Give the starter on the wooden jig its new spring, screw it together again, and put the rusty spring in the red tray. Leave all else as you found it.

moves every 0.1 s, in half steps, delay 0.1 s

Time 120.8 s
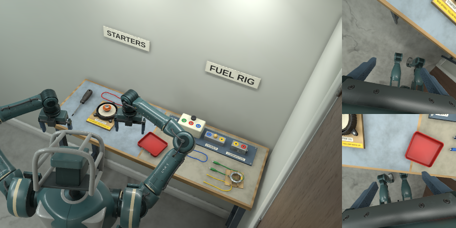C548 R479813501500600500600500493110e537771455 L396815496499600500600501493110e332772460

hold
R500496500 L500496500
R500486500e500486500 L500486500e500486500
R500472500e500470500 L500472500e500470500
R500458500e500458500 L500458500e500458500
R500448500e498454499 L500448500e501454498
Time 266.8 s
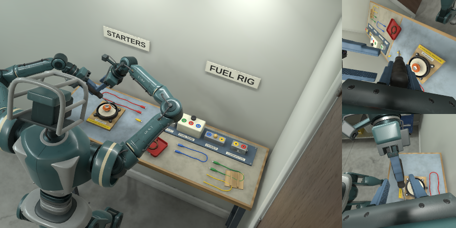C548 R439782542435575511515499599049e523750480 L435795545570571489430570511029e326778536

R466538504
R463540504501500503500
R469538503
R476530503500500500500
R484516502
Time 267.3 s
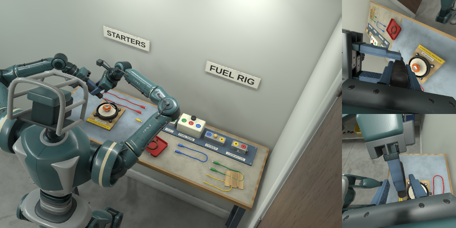C548 R432790543434575510514499599049e520753484 L435795545570571489430570511029e326778536

hold
R500500500
R500500500500500500460
R500500500500500500460
R500500500500500500460
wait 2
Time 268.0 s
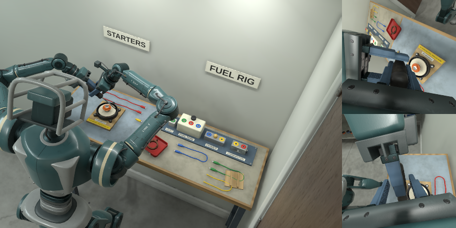C548 R430793543435575510514499599043e519753485 L435795545570571489430570511029e326778536

R500500500500500500460
R500500500500500500466
hold
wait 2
L500498500500500500526
hold
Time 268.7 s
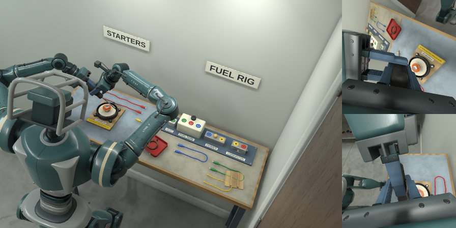C548 R430793543435575510514499599033e519753485 L435795545570571489430570511030e326778536

L500500500
hold
hold
hold
L493492500
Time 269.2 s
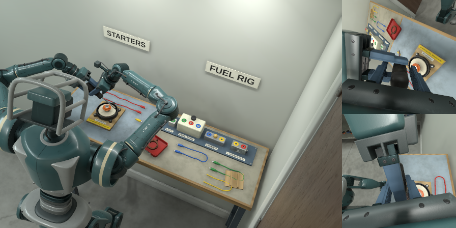C548 R430793543435575510514499599033e519753485 L435795545570571489430570511055e326778536

L479478503
L458456506
L437436508
L417430512e450478467
L407438517e451480462
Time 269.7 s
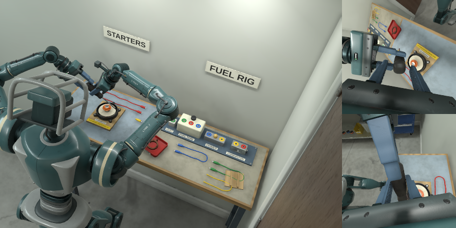C548 R430793543435575510514499599033e519753485 L422783547570571489430571511055e318774531

L402448524e450488460
L403458527500502500500
R500496500 L418466522
L442480515
L470490509
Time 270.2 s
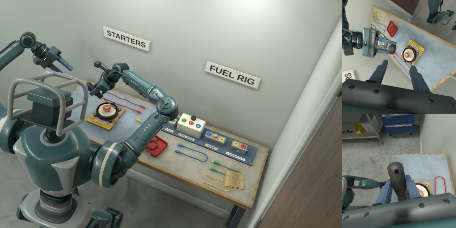C548 R430793543435575510514499599033e519754485 L400772552570571489430571511055e308773523

L491496503
hold
L500500500
L500500500
B501502503
B504508513
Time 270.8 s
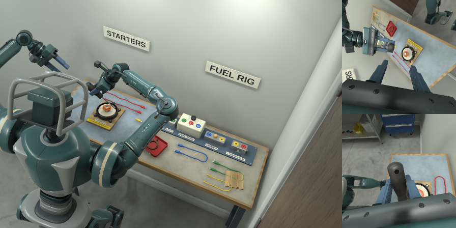C548 R430793543435575510514499599033e519754485 L398772553570571489430571511055e307773523

B509517527
B512525539
B514530544
B514530544
B513526540
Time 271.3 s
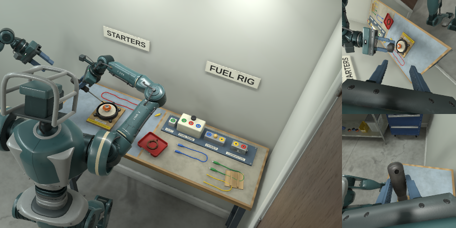C548 R408793553434575502502499600033e506754502 L376772559571571497429571503055e292773519

B509519529
B504509515
hold
hold
hold
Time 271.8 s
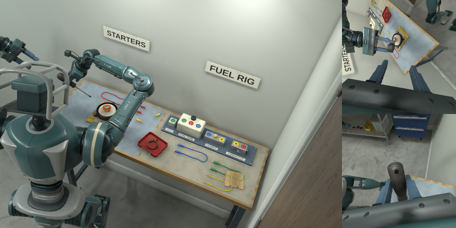C548 R395792557434575498495499600033e493754517 L363771561571571502429571498055e279773514

hold
hold
hold
R503510507506496499500
R506520513511488498500
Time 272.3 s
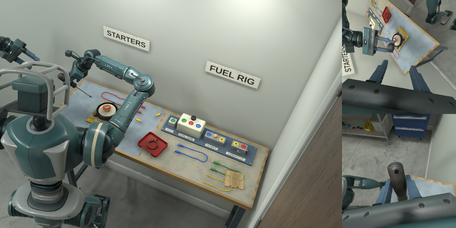C548 R395793558434575498494497600033e493754517 L362772561571571502429571498055e279773514

R508528517518478495500
R510530521528466494500
R511532524539452492500
R511530524547440490500
R512530522555428486500
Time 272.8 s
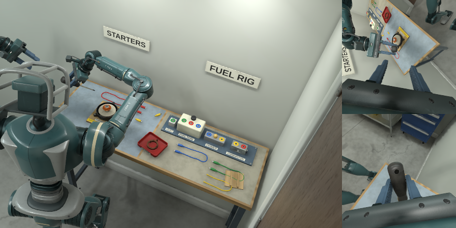C548 R398801563440580497459472587033e491760520 L362772561571571502429571498055e279773514

R512532522559416484500
R513532523562406483500
R513532523559402484500
R513530523558400485500
R513528523553400485500
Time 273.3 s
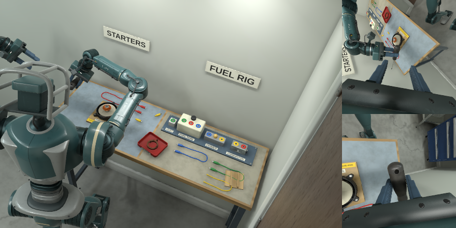C548 R401808569453588497413454517033e486765524 L362772561571571502429571498055e279773514

R513530523550396483500
R513530523547394483500
R513532523543390483500
R513530523540392483500
R512530522534392484500
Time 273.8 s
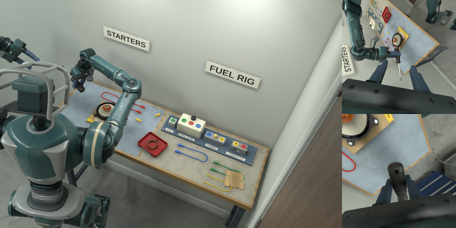C548 R405817576470595498446482418033e478770528 L362772561571571502429571498055e279773514

R513530523531388482500
R513530523528388483500
R513532521523386484500
R513532521518388483500
R513532521516390484500
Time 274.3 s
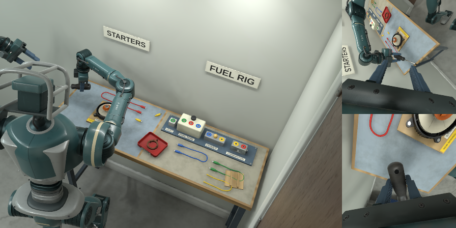C548 R408826581487599499541504409033e470774530 L362772561571571502429571498055e279773514

R511532519513400484500
R511532517507414486500
R509534516503430488500
R506534513503446492500
R505536511501462496500
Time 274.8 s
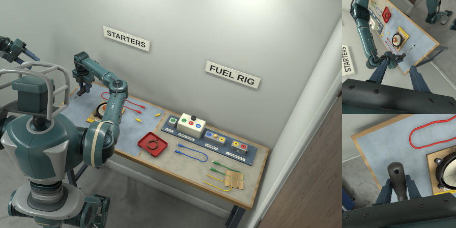C548 R411834586499600500592501460033e463777531 L362772561571571502429571498055e279773514

R504536508501476496500
R502536504
R498532499
R501520498
R500506500
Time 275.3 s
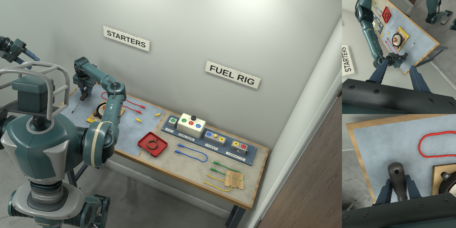C548 R411843587501600500595499470033e461781531 L362772561571571502429571498055e279773514

R500500500
hold
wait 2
R500508500499498502500
R500518500
R500524500
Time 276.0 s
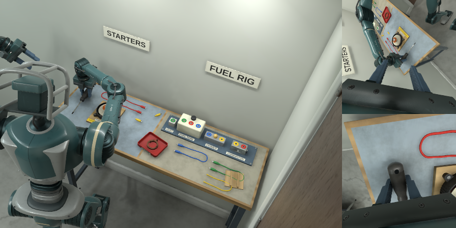C548 R411845587500600500596500470033e461783531 L362772561571571502429571498055e279773514

R500524500
R500518500
R500512500
hold
hold
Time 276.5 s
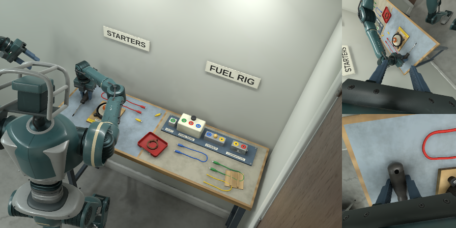C548 R411848587500600500596500470033e461785531 L362771561571571502429571498055e279773514

hold
R500500500
hold
hold
hold
R500500500500500500517
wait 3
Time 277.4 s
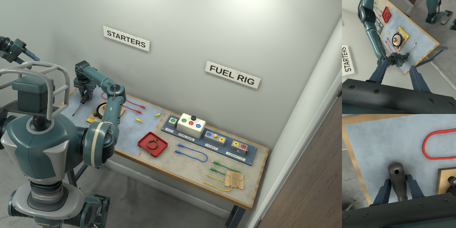C548 R411848587500600500596500470049e461785531 L362772561571571502429571498055e279773514

R500498500
R500492500
R500476500
R500454500
R499434494
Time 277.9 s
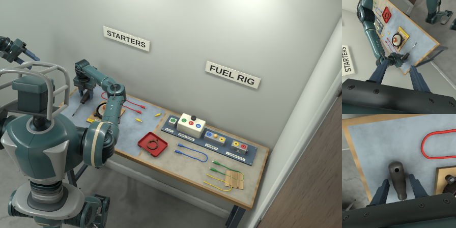C548 R411843587500600500596500470050e461782531 L362772561571571502429571498055e279773514

R497418479
R494414462
R493420450
R494436448
R497456462
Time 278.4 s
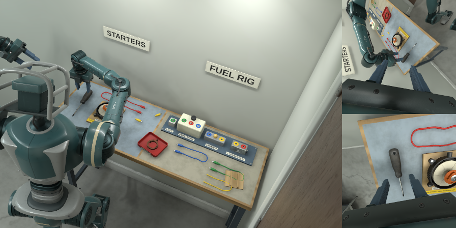C548 R410823577500600500596500471050e468771530 L362772561571571502429571498055e279773514

R497476479
R498490492
hold
R500500500
hold
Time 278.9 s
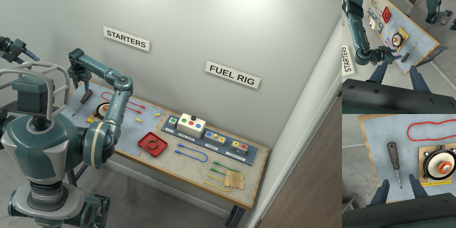C548 R410820574500600500596500470050e470769530 L362772561571571502429571498055e279773514

hold
hold
hold
hold
hold
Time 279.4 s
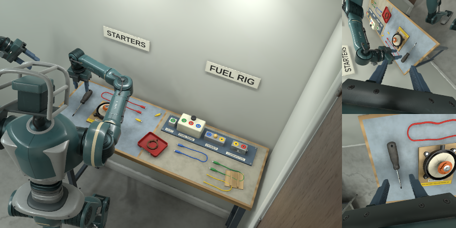C548 R410820574500600500596500471050e469769530 L362772561571571502429571498055e279773514

done
